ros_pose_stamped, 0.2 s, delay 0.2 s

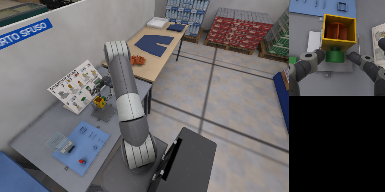R 564 -231 165, 7 66 -75, 98 8 17, 44, tips 0 -35 176, 30 83 179, 0 33 178, -30 88 178. Camera -20 92 908, 32 -53 -79, -85 -52 0
pose: {position: {x: 0.5640, y: -0.2312, z: 0.1648}, orientation: {x: -0.612, y: -0.706, z: -0.293, w: 0.202}}
gripper: {position: 0.0439}
thumb: {thumb_x: 0.0000, thumb_y: -0.0347, thumb_z: 0.1756}
index: {index_x: 0.0303, index_y: 0.0830, index_z: 0.1787}
middle: {middle_x: 0.0000, middle_y: 0.0325, middle_z: 0.1776}
ring: {ring_x: -0.0303, ring_y: 0.0876, ring_z: 0.1778}

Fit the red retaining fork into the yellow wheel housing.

pose: {position: {x: 0.5494, y: -0.2085, z: 0.2388}, orientation: {x: -0.626, y: -0.720, z: -0.247, w: 0.169}}
gripper: {position: 0.0441}
thumb: {thumb_x: 0.0000, thumb_y: -0.0354, thumb_z: 0.1756}
index: {index_x: 0.0303, index_y: 0.0799, index_z: 0.1786}
middle: {middle_x: 0.0000, middle_y: 0.0329, middle_z: 0.1777}
ring: {ring_x: -0.0303, ring_y: 0.0842, ring_z: 0.1778}
